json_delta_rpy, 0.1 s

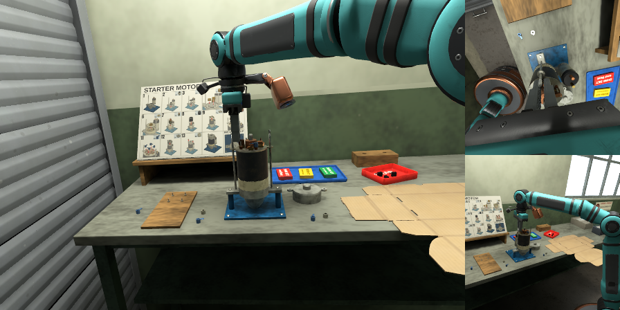R 745 72 223, 0 0 -100, 89 -46 0, 8. Camera 61 352 385, 90 -35 -28, -38 -92 -8

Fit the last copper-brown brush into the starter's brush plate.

{"arm": {"position": {"x": 0.1, "y": -0.1, "z": 2.0}, "grip": 0.00}}
